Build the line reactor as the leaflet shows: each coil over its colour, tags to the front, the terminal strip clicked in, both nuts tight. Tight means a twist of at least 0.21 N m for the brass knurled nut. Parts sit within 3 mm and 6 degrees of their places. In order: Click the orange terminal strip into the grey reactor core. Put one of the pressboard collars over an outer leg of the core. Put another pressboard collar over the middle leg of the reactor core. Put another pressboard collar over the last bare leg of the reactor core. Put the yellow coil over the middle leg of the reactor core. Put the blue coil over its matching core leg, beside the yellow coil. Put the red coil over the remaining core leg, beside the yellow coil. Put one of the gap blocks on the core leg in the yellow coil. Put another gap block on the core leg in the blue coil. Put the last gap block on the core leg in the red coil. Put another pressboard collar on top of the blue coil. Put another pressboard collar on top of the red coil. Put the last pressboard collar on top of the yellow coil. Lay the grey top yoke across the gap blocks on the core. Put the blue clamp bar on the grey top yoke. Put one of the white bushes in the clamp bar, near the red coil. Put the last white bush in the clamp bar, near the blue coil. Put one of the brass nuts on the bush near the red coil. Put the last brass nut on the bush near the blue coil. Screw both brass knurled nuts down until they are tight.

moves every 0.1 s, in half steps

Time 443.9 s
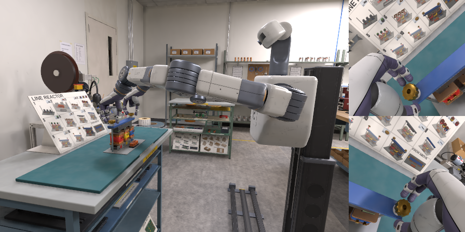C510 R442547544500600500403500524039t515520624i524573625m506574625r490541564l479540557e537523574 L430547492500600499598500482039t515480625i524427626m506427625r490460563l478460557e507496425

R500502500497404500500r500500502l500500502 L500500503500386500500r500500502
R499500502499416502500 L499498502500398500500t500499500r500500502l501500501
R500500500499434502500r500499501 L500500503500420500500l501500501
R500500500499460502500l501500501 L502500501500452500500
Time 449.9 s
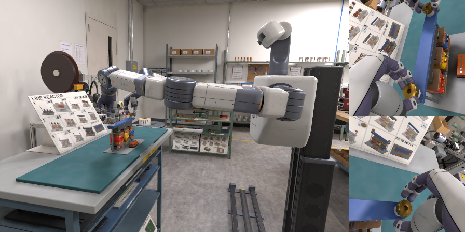C510 R441547543500600500422500563038t515521625i523574625m507574625r490541565l479539559e533520565 L430547492500600500540500408020t518470624i524434625m506435625r490457556l478459551e504510425

L504498501500506500500t497466484
L503498503500506500500
hold
hold
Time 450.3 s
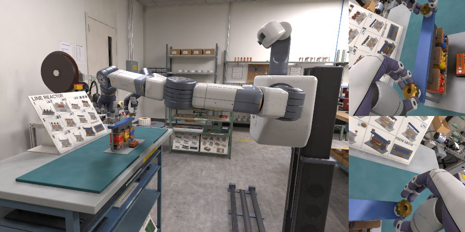C510 R441547543500600500422500563038t515521625i523574625m507574625r490540566l479539559e533520565 L430547492500600500537500407020t518470624i524435625m506436625r490457556l478459551e504510426

hold
Lt496466484
hold
R503498500
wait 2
Lt495466483
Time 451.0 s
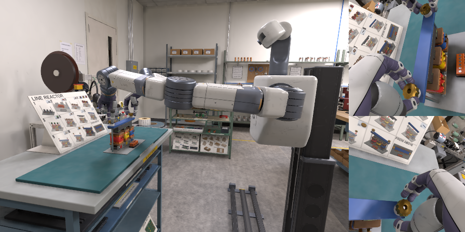C510 R441547543500600500422500563038t515521625i523574625m507574625r490540566l479539559e533520565 L430547492500600500537500407020t518470624i524435625m506436625r490457556l478459551e504510426

hold
Rt500496500i500503500m499503500 Lt496470487i497516494m500513494
Rt500494500i500506500m499505500 Lt497487496i499507498m500506498
Lt500501500i500499500m500499500
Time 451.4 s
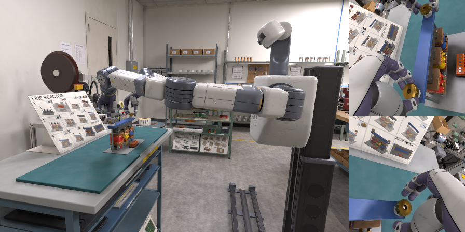C510 R441547543500600500422500563046t515516625i523578625m506578625r490540566l479539559e533520565 L430547492500600500537500407021t518471624i524434625m506435625r490457556l478459551e504510426

Rt500497500m500503500 Lt500502500i500497500m500497500
Lt500504500i500495500m500495500
Lt499514500i500487500m500486500r500500503l500501502
Lt498515500i500490500r500501503l500502505
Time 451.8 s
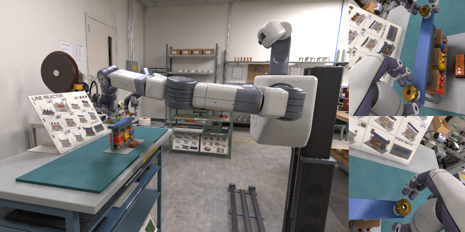C510 R442547543500600500422500563050t515515625i523579625m506580625r490540566l479539559e533520565 L430547492500600500537500407042t517481624i524424625m506424625r490458557l478459552e504510426

Lt498509500m500493500r500502507
Lt498502500r500501504
Lr500500504l501500502
Lr500500502
Lr500500502l500500502
R500498500 L500498500r500500502l500500502
